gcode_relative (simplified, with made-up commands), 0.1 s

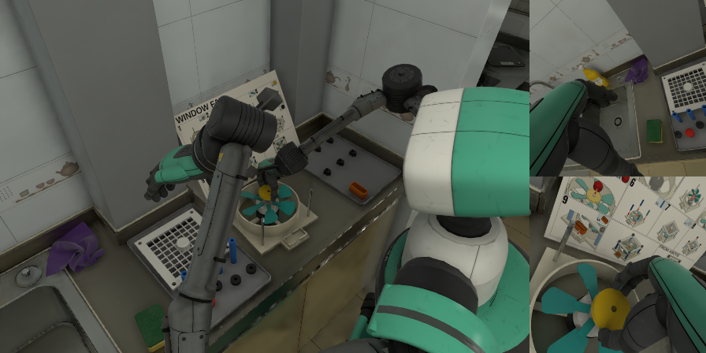R 505 -218 888, -1 2 -100, 80 -60 -2, 50, tips 15 13 124, 24 78 125, 6 78 125, -10 43 55, -22 42 51. L 424 172 1247, 0 0 -100, -100 0 0, 96, tips 15 12 123, 21 -106 124, 4 -106 125, -13 -107 122, -28 -104 102. Base. Camera 110 507 1719, 36 -64 -69, -87 -49 1

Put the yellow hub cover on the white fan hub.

T1 G91 G1 X1.1 Y0.2 Z-1.0 A-1.0 B-0.2 C0.0 S35.5
